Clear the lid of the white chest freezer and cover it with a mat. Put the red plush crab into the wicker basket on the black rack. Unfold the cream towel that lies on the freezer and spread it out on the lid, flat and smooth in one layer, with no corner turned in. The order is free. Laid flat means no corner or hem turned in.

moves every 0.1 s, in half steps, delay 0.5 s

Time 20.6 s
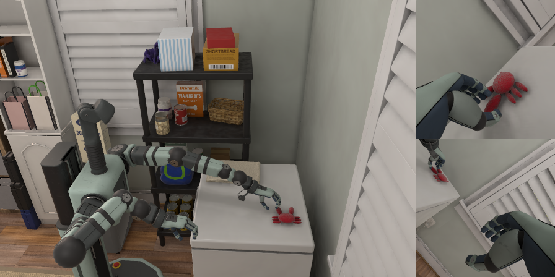C532 R473740471537592492593463501044t512511605i517568605m504568605r490568602e390705424 L561774547533593485407535513029t513477604i517439605m503433605r489433602e455722577

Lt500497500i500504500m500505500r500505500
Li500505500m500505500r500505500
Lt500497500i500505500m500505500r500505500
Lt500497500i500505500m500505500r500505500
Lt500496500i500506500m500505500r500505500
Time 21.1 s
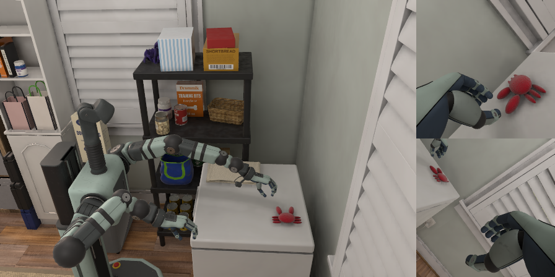C532 R473740471537592492593463501044t512511605i517568605m504568605r490568602e390705424 L558762554533593485407535513022t512476604i517444605m503440605r490439602e451709579

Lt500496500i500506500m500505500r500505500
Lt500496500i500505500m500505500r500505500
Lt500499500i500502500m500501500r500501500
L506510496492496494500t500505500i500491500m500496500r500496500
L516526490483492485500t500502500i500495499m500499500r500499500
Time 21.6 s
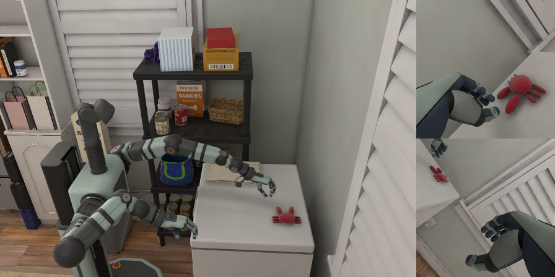C532 R473740471537592492593463501044t512511605i517568605m504568605r490568602e390705424 L558762554533593485407534512010t513472604i517451605m503447605r490447602e451709579

L521536488479490479500t500502500i500495499m500499500r500499500
L523536489477488478500
L519534491477488478500t500504500i500495500m500496500r500497500
L515534496477488478500t500507500i500493500m500493500r500493500
L513532500483490485500t500510500i500490500m500490500r500491500
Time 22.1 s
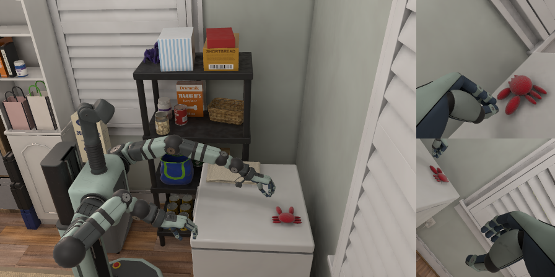C532 R473740471537592492593463501044t512511605i517568605m504568605r490568602e390705424 L559763553534592483407536511003t513469604i517456606m503451605r490451602e452710579

L514530502t500511500i500489500m500489500r500489500
L513528501t500510500i500490500m500490500r500490500
L510528502
L505518503
L501506503
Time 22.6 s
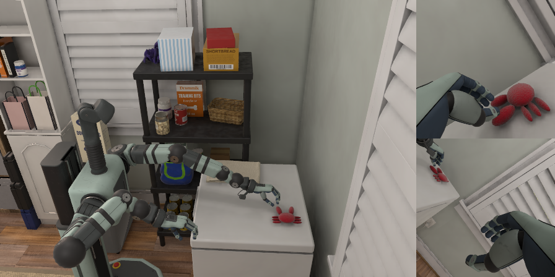C532 R473740471537592492593463501044t512511605i517568605m504568605r490568602e390705424 L566772549554579470416554492014t513474604i517447605m503447605r489447602e455723579

Lt500502500
hold
Lt499500500m500501500r500501500
L495502502m500501500r500503500
L495500502t500493500i500504500m500502500r500505500
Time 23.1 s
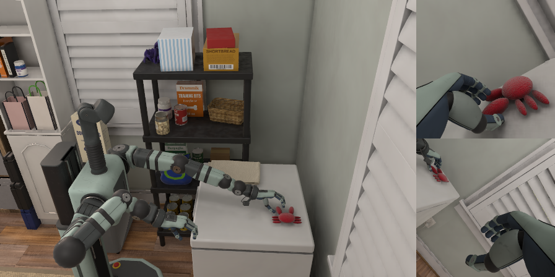C532 R473740471537592492593463501044t512511605i517568605m504568605r490568602e390705424 L570779549556576468418556488038t513485604i517435605m503435605r489434602e456737579

L497498501t500485497i500509499m500504499
L499500502t501477494i500513498m500507498r500504500
Lt502478493i500513497m500508498r500504500
L496502503t502481493i500512497m500509498
Lt501489496i500509498m500507499r500506500
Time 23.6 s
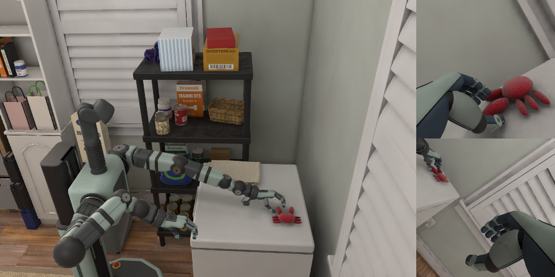C532 R473740471537592492593463501044t512511605i517568605m504568605r490568602e390705424 L570779549556576468418556488038t513485604i517435605m503435605r489435602e456738579

Lt500498500i500504499m500504500
Lt499505503i499500500m500501501
Lt499507504i500500501m500502501r500505500
L495502502500500500500t499511505i500498501m500500501
Lt499509504i500500501m500501500r500504500
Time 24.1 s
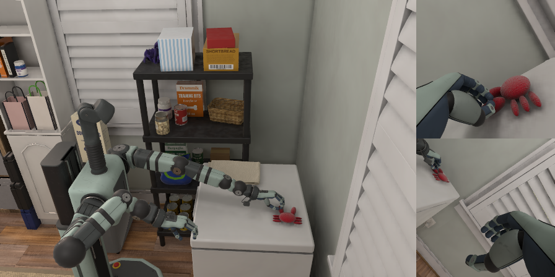C532 R473740471537592492593463501044t512511605i517568605m504568605r490568602e390705424 L570779549556576468418556489000t515460598i518450603m503444603r489442602e456739579

Lt499507503m500501500r500503500
Lt499504502i500501500
hold
Li500501500r500502499
L489486510
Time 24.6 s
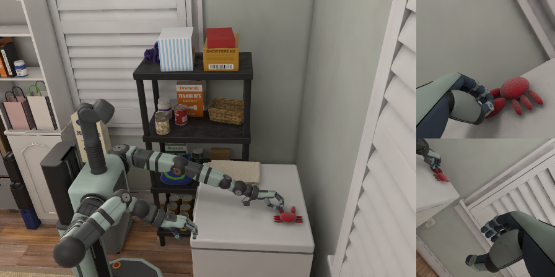C532 R473740471537592492593463501044t512511605i517568605m504568605r490568602e390705424 L570779549557576468418556489000t515460599i518450604m503447604r489449602e456739579

L479464521m500502500
L473446529i500501500
L468438536t500498500i500502500
L464428543500502500500t499503502i500500501m500501501r500502501
L471442537t499502502i500502501m500503501r500504501
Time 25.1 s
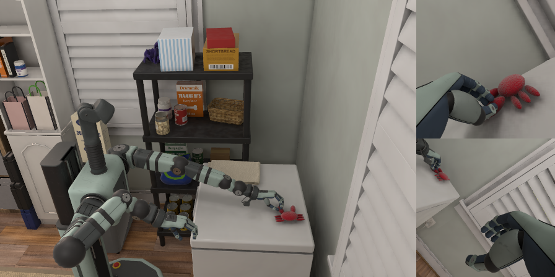C532 R473740471537592492593463501044t512511605i517568605m504568605r490568602e390705424 L570779549556576468418556489005t514466602i517450604m503447604r489451602e456739579

L485474517t499501502i500502501m500504501r500504500
Lt499497501i500504500m500505500r500504500
Lt500496500i500505500m500505500
Lt500495500i500505500m500506500
Lt501488495i500507497m500504498
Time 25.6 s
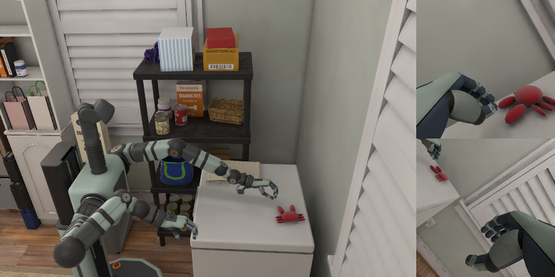C532 R473740471537592492593463501044t512511605i517568605m504568605r490568602e390705424 L563765557557576468418556489003t514466603i517452605m503449605r489453602e454713583

L498498499497500501500t501487495
L505500489490498502500t501494497i500502498m500498499r500497500
L510502483485496504500t501501500i500500499
L511504481482494505500t500509501i500496500m500495501r500493500
L510504483482494505500t500506501i500498500m500497501r500496500
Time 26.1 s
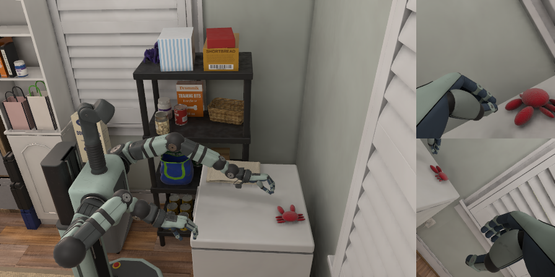C532 R473740471537593492593463501044t512511605i517568605m504568605r490568602e390705424 L562762559556576468418556489000t513465605i517455606m503456606r489458603e452709584

L509506482482496505500t500508501i500495501m500494501r500494500
L508508484484496506500t500503500i500498500m500498500r500498500
L507508486484496506500t500505500i499495500m500495500r500496500
L507508486482496505500t500502500i499498500m500499500r500499500
L505510489483494503500t500504500i500496500m500496500r500496500
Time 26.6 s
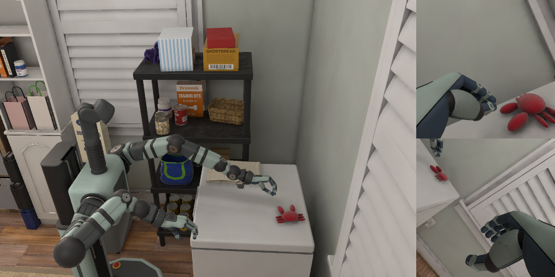C532 R473740471537592492593463501044t512511605i517568605m504568605r490568602e390705424 L564763556555575462417552482000t512465604i518454605m503455605r489454602e454713584

L505512489483494503500t500502500i500498500m500498500r500498500
L505510489482496505500t500505500i500495500m500495500r500495500
L503512493482496505500t500502500i500498500m500498500r500499500
L502514496482496505500t501505500i500496500m500496500r500496500
L502514496482496505500t501502500i500499500m500499500r500498500
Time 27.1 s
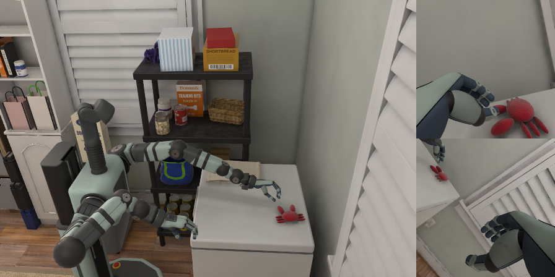C532 R473740471537592492593463501044t512511605i517568605m504568605r490568602e390705424 L567765550553571453415544470011t512472604i517449605m503449605r489448602e456720583

L502514496484496506500t500505500i500495500m500495500r500495500
L499516497488496503500t500507500i500493500m500493500r500493500
L498516499493498501500t500510500i500490500m500490500r500490500
L498520499t500511500i500489500m500489500r500490500
L498524499t500512500i500489500m500489500r500489500
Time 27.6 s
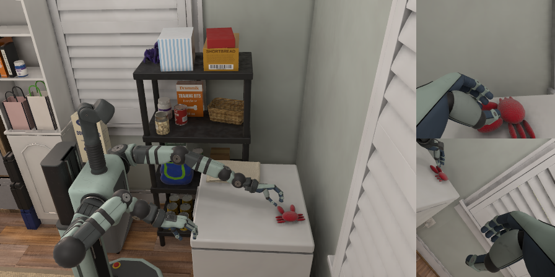C532 R473740471537592492593463501044t512511605i517568605m504568605r490568602e390705424 L569768547552564444415534460020t512477604i518444605m503444605r489444602e457727583

L496528500t500511500i500489500m500490500r500489500
L496530500i500493500m500493500
L496524503
L496512503
hold
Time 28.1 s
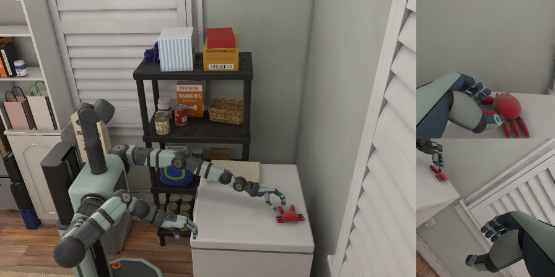C532 R473740471537592492593463501044t512511605i517568605m504568605r490568602e390705424 L570773546551561439415527455042t513487605i518433605m503433605r489433603e457735582

hold
hold
hold
L492500503500498500500t500497500i500503500m500503500r500502500
L490500502501496498500t500495500m500501500r500505500
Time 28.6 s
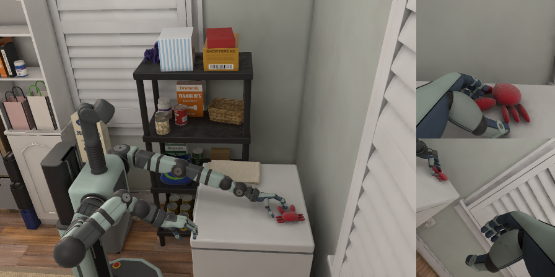C532 R473740471537592492593463501044t512511605i517568605m504568605r490568602e390705424 L570780545551561439415527456063t513498605i518423605m503423605r489422603e456744581

L490498502503498499500t500485500i500508500m500504499r500505500
L490498502503498499500t501482499i500510500m500506499r500506500
L492498503503498499500t501476496i500514499m500509499
L492500503503498499500t500504500i500499500m500501501r500501500
L493500501503498499500t499508501i500499500r500503500
L493500501503496499500t499505501i500501500m500500501r500502500
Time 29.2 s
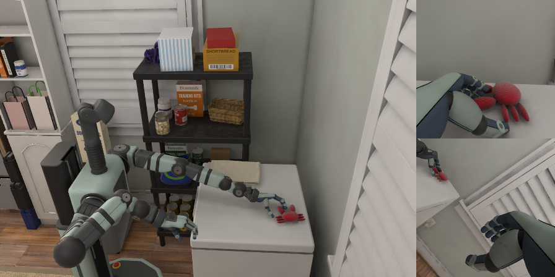C532 R473740471537592492593463501044t512511605i517568605m504568605r490568602e390705424 L570780545553560440416528454059t513496605i518425605m503425605r489424603e457741581

L493498501t500495500i500506500m500503500r500505500
L493498501503498499500t501485498i500509499m500505499r500507500
L494498504503498499500t500501500i500501500m500502499r500501500
L495498502503498499500t500502500i500501500m500504500r500502500
L495500502503496499500t499503501i500501501m500505501r500504499
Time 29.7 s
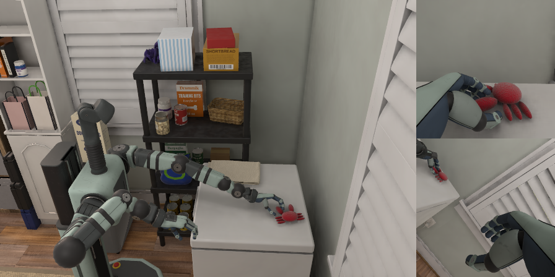C532 R473740471537592492593463501044t512511605i517568605m504568605r490568602e390705424 L569780545554562443417530454040t513484604i518433605m503429605r489430603e457738581

Lm500505500r500506500
Lt500497500i500502500m500500499r500506500
Lt501490497i500505498m500502499
Lt502483495i500509497m500503499
Lt502476491i500514496m500509499r500503500
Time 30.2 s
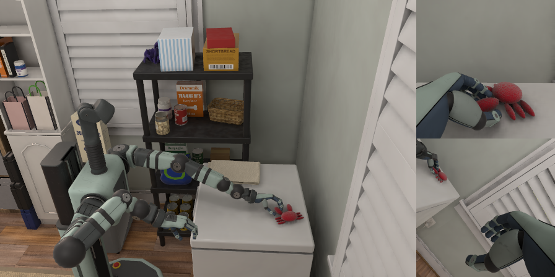C532 R473740471537592492593463501044t512511605i517568605m504568605r490568602e390705424 L568780545556563446418532452031t513480604i518440605m503433605r489435603e457736580

Li499512496m500508498r500503500
Lt500492497i499507498m500505499r500503500
Li499505499m500505499r501504499
Lt502491497m501506499r501504499
Lt502489496i500506499
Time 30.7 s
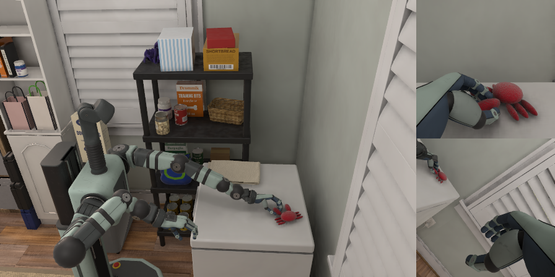C532 R473740471537592492593463501044t512511605i517568605m504568605r490568602e390705424 L568780545557563447419532451017t513471602i518446604m503437605r489442602e456736579

Lt503486495i500507498m500506499r500504499
Lt503484492i499508497m500507498
L487500505t502485493i499508497
L466498511t502484493i499509497m500508498
L450496516t502486493m500507498
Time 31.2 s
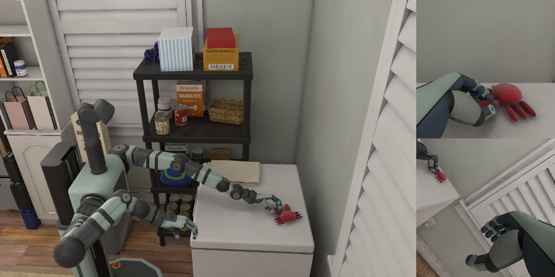C532 R473740471537592492593463501044t512511605i517568605m504568605r490568602e390705424 L568780545557563447419533451008t513466601i517450604m503441605r489444603e456736579

L445494518t502486494i500508498
L446490521504498502500
L448484526505494503500
L450476532506492505500
L450468536506492505500m501507498
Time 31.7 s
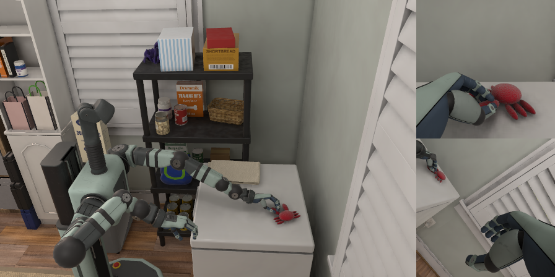C532 R473740471537592492593463501044t512511605i517568605m504568605r490568602e390705424 L565780546557563447419533451006t514465602i518451604m503442605r489445602e456729581

L460472530506494505500
L482486516
L496496503500498500500t500489496i499505498m500505499
Lt499492497i499503499r500501500
L499500502500500500500
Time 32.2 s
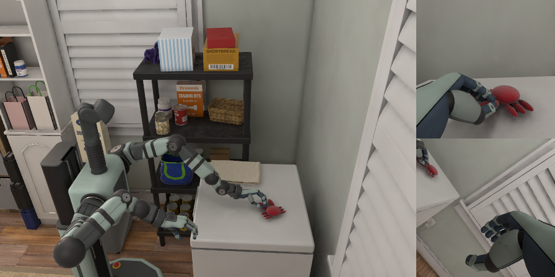C532 R473740471537592492593463501044t512511605i517568605m504568605r490568602e390705424 L551777553558566452420533449004t514464602i518453604m503443605r489447602e453710585

L490506507500506500500i499504499
L476516513500514500500m501505499
L466522515499520502500
L468522516497522501500
L474518512497522501500t500490496
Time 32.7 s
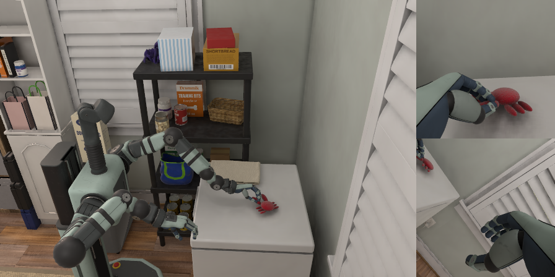C532 R473740471537592492593463501044t512511605i517568605m504568605r490568602e390705424 L546774557558568455422532447004t514464602i518453604m503443605r489447602e451704587

L482512509499520502500
L490506507499516502500t500494498i500502499m500503499e502504505
Lt499497499i500501499
L497500501500502500500t499499500i500501500m500502500r501500500
L497500501t499500500i500501500m500501500r500499500
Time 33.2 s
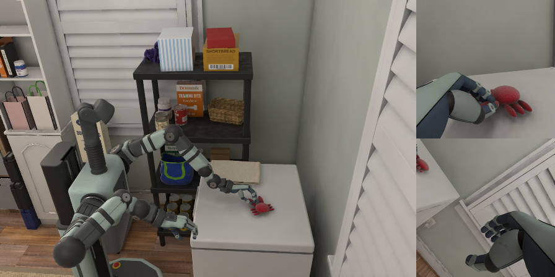C532 R473740471537592492593463502044t512511605i517568605m504568605r490568602e390705424 L540778559551568448415532458004t514465602i517453604m503444605r489447602e450702592

Lt500501500i499500500m501500500
Li500499500m500499500
Lt500501500r500499500
Lt499502500i500498500m500499500r500498500
Lt499504500i500496500m500497499r500497500
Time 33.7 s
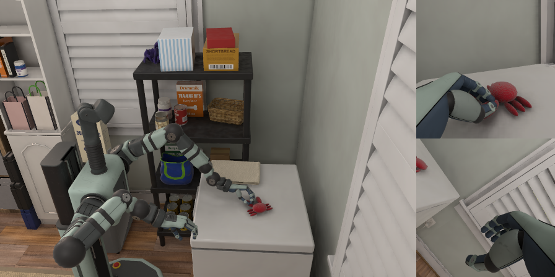C532 R473740471537592492593463501044t512511605i517568605m504568605r490568602e390705424 L538780560545568442411531467003t514464602i517453604m503444605r489447602e450702593

Lt499504500i500496500m500497499
Li500498500r500499500
Lt500502500i500499500m500501500
Lt499508501i500494500m500498500r500498500
L497496501t499511502i500492501m500497501r500496500
Lt499510502i500493501
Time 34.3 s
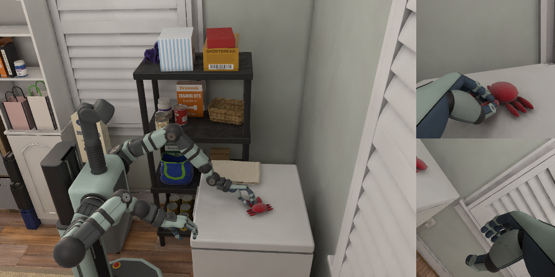C532 R473740471537592492593463501044t512511605i517568605m504568605r490568602e390705424 L537780560545568442411531467008t514466602i517451605m503441606r489444602e450703593

Lt500507501m500499500
Lt500504500i500498500m500502499
hold
L499498502507500503500t500503500i500497500m500500501r501498500
L500494500518498513500t500503500m500499500
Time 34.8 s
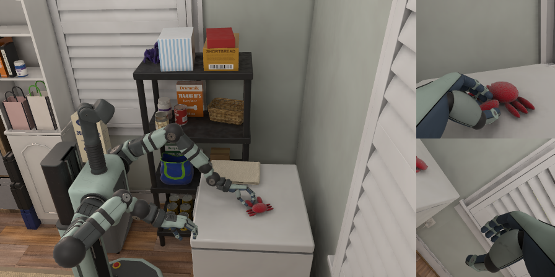C532 R473740471537592492593463501044t512511605i517568605m504568605r490568602e390705424 L537780560545568442411531467024t513476604i517442605m503437605r489440602e450702593

L499486497526498519500t500504500i500497500m500497500r500497500
L497480496529498518500i500497500m500497500r500497500
L496478498529496518500t500503500
L497476501528496520500t500504500i500496500m500497500r500496500
L498474499528496520500t500503500i500497500
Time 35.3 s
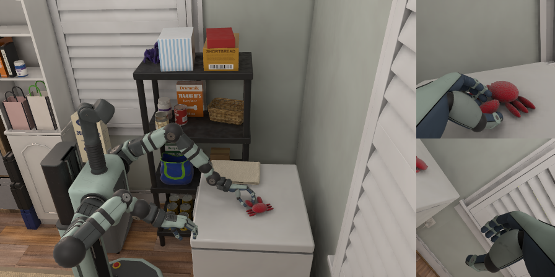C532 R473740471537592492593463501044t512511605i517568605m504568605r490568602e390705424 L537780560543572445410530469032t513482604i517438605m503438606r489438602e450702593

L496470498530496521500t500504500i500496500m500496500r500496500
L496476500524498516500r500497500
L497488501
hold
L498500504
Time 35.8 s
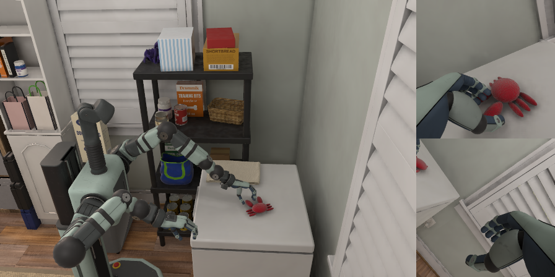C532 R473740471537592492593463501044t512511605i517568605m504568605r490568602e390705424 L537775560529590468406520472041t513487604i517434605m503434605r490434602e445695584

hold
L498504504499492502500
L503514508498478504500
L505522509497470505500i500501500m500501500r500501500
L505526509497468507500
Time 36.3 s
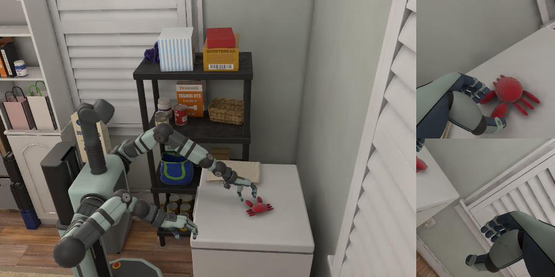C532 R473740471537592492593463501044t512511605i517568605m504568605r490568602e390705424 L536771560521596481405516473047t512490604i517431605m503431605r490430602e442693578

L501526507497476505500
L498526504
L497526501500498500500t500499500
L498526504
L498520504
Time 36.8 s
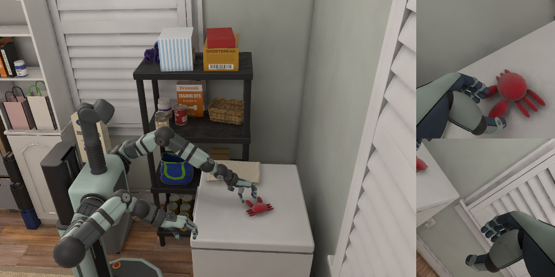C532 R473740471537592492593463501044t512511605i517568605m504568605r490568602e390705424 L537774561521596483410512458047t512490604i517431605m503431605r490430602e443696575

hold
L497506501
hold
hold
L497502501r500503500
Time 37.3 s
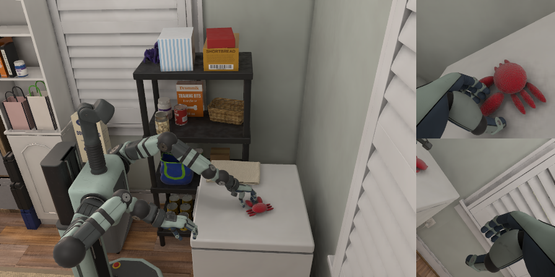C532 R473740471537592492593463501044t512511605i517568605m504568605r490568602e390705424 L538782562521596484414510451046t513490604i517432605m503432605r490431602e446702573

L497498501t500494500i500503500m500502500r500506500
L499498502t501485498i500508499m500505499
Lt502475495i500514498m500508498r500504500
Lt502473493i500516497m500510498r500504500
Lt499506502i500498501m500500501r500502500
Li500497501m500500502r500504500
Lt500501501i500502500m500500501r500505500
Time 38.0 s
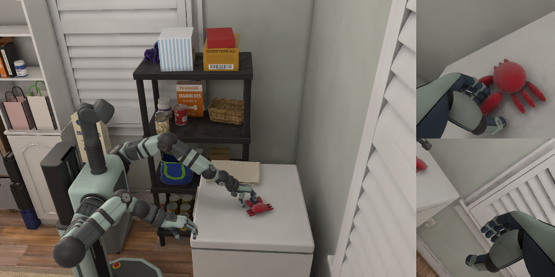C532 R473740471537592492593463501044t512511605i517568605m504568605r490568602e390705424 L538782562520597484414510451045t513489604i517432606m503432605r490434602e446702573

Lt501485496i500511498m500505499r500505500
Lt503473490i500516495m500508497
Lt500504501i500499500m500502500r500503500
Lt500502501i500501500
Lt501492498i499508499m500502500
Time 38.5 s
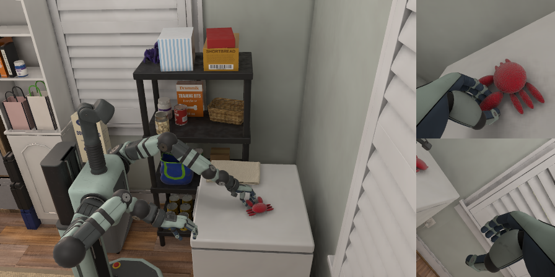C532 R473740471537592492593463501044t512511605i517568605m504568605r490568602e390705424 L538781562521596484414510451026t513478604i517439605m503438605r490439602e446702573

Lt502478492i499513497m500506498
Lt503476490i499514496m500507498
Lt503477490i500516495m500507498r500501500
Lm501508498r500503500
Li499517495
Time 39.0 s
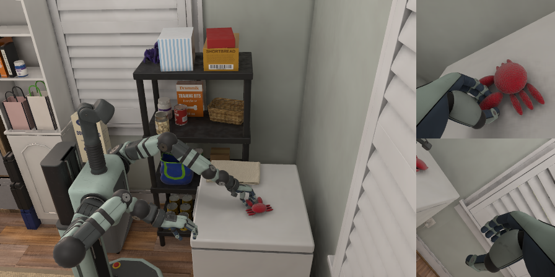C532 R473740471537592492593463501044t512511605i517568605m504568605r490568602e390705424 L538781562521596484414510451020t513475604i518442605m503442605r490445602e446702573

hold
Lt503478490r500505498
L496496503502500501500
L491474518506500501500
L489450532513502501500e487468514
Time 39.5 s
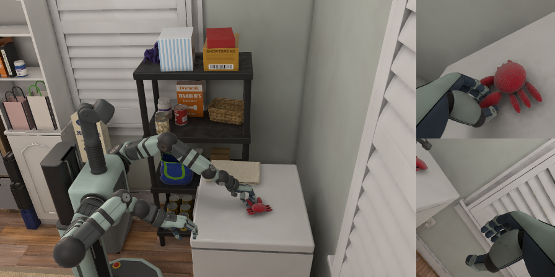C532 R473740471537592492593463501044t512511605i517568605m504568605r490568602e390705424 L538781562521596484414510451013t513470603i518444605m504445605r489447603e446702573

L487438538515504501500t503477490i500517495m500507498r501502500e483462517
L486438540517504501500
L486438540516504503500
L488444534514504502500t501479490i500518493m500507497r500503499
L492466523509502500500
L496488509
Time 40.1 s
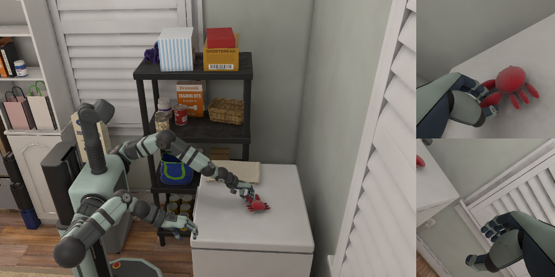C532 R473740471537592492593463501044t512511605i517568605m504568605r490568602e390705424 L537776565520597489413512452012t513469603i517444605m504446605r489450602e444698574

hold
hold
L484480534510504498500
L470458568520506496500
L464448580523506493500t500480491
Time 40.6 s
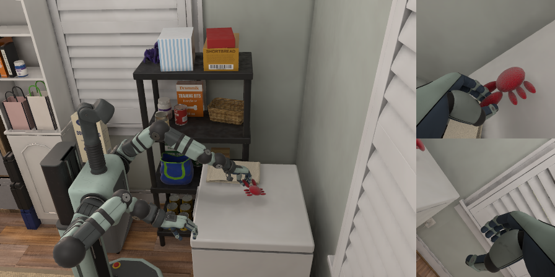C532 R473740471537592492593463501044t512511605i517568605m504568605r490568602e390705424 L533762574519598501412517457010t514468603i517445605m503446605r490450602e438689576

L464452581523504493500
L467454580522504495500
L468454578524506496500
L466452577525506494500
L465452579523504493500
